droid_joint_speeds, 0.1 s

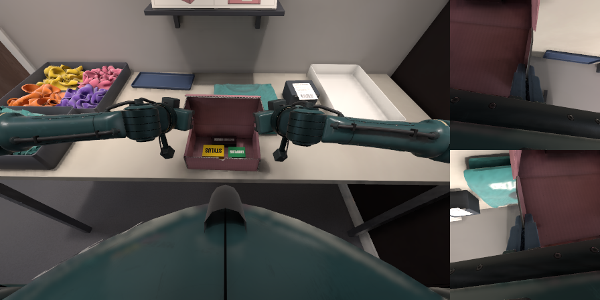R joints 72 46 -89 123 18 -67 75, 518 -112 170, 81 18 -56, -25 97 -4, 2. L joints 76 47 -93 122 20 -65 77, 526 121 169, 80 -17 -58, 24 97 4, 2. Torso joints 410. Base. Head 0 52. Camera 104 0 531, 62 0 -79, 0 -100 0

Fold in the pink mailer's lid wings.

[-0.17, -0.49, 0.05, -0.06, -0.37, -0.97, 0.74, 1.00, -0.19, -0.47, 0.09, -0.03, -0.33, -0.99, 0.74, 1.00, -0.005, 0.000, 0.000, 0.00, 0.00, 0.00]
